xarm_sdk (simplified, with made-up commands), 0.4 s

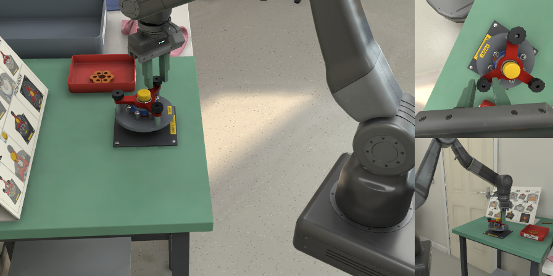R 580 8 937, 0 0 -100, 31 95 0, 31. Base. Camera -81 912 1705, 38 -66 -64, -85 -52 3
arm.set_servo_cartesian([579.7, 7.6, 937.2, -179.9, -0.1, 161.8])
arm.set_gripper_position(238)
base.move(0.0, 0.0, 0.0)

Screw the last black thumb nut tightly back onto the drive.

arm.set_servo_cartesian([579.5, 7.2, 937.3, -179.9, -0.1, 172.9])
arm.set_gripper_position(153)
